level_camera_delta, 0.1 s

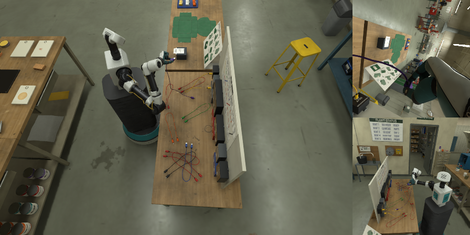R -91 1053 1050, 78 49 38, -47 8 88, 4, tips 18 32 124, 16 57 125, 7 45 63, -10 43 56, -22 42 51. Base. Camera 1562, -4 88 47, 100 5 0

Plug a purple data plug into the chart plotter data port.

R498449502510500485496t502534484i507467482m500500500r500500500l501499501 B500500500
